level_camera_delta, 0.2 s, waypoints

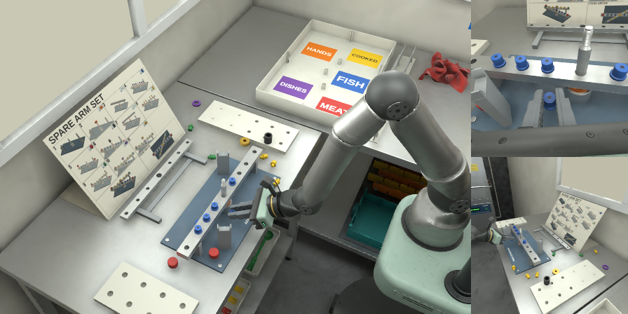R 0 1029 752, -84 50 20, 23 1 97, 16. Camera 1089, 0 73 68, 100 0 0

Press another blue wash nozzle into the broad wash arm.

R502469517500500500484
